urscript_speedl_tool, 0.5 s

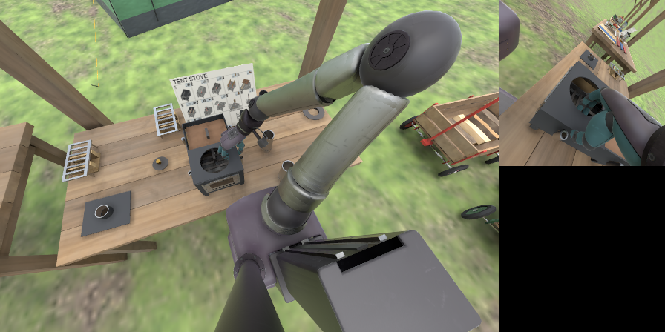R -69 602 347, -1 100 1, -94 -1 -33, 37, tips 15 18 124, 24 70 125, 6 70 124, -10 43 56, -22 42 51. Base. Camera 801, 0 90 44, 100 0 0

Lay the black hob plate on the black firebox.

speedl(in_tool([-0.001, 0.000, 0.002, 0.00, 0.00, 0.00]), a=5)
rq_move(139)
set_thumb([-0.002, -0.069, 0.016])
set_index([0.002, 0.028, 0.004])
set_middle([0.002, 0.040, 0.013])
set_ring([0.000, 0.000, 0.000])
set_little([0.000, 0.000, 0.000])
set_base([0.000, 0.000, 0.000])
